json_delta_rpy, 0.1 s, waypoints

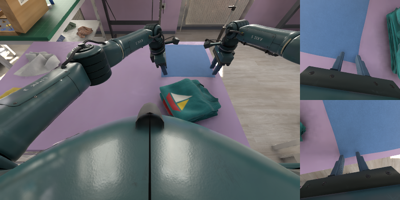R 591 -341 846, 0 0 -100, 100 -1 0, 36. L 589 -80 846, 0 -34 -94, -100 1 0, 35. Base. Head 0 57. Camera 99 0 1311, 54 0 -84, 0 -100 0

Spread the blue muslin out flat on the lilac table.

{"right": {"position": {"x": 0.1, "y": -0.9, "z": 0.1}, "rotation": {"roll": 0.0, "pitch": -0.2, "yaw": 0.0}}, "left": {"position": {"x": -0.2, "y": 0.6, "z": 0.6}, "rotation": {"roll": 0.0, "pitch": -0.1, "yaw": 0.0}}, "base": {"forward": -0.1, "left": 0.0, "turn_left": 0.0}, "head": {"pan": 0.0, "tilt": -0.5}}
